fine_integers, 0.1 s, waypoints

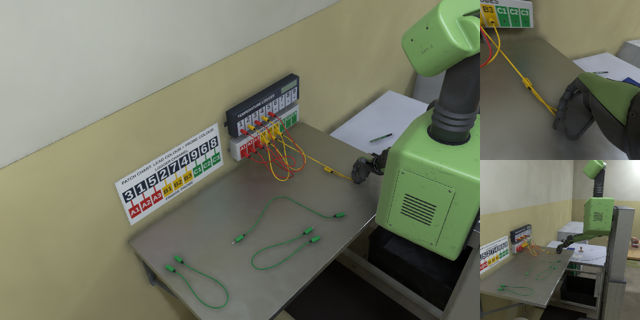R 371 -383 -3, 32 23 -92, 53 -84 -2, 0, tips 18 39 106, 20 52 108, 6 44 66, -10 41 59. Base. Camera -61 646 1030, 53 -55 -65, -77 -64 -8
37134,-38269,-261,-28345,-8142,-5776,0,1836,3873,10624,1993,5161,10846,644,4447,6625,-998,4134,5903,0,0,0

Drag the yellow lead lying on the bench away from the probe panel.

36883,-38360,-364,-28347,-8154,-5727,18,1836,4573,10224,2093,4361,10346,644,4447,6525,-998,4234,5803,17,0,5
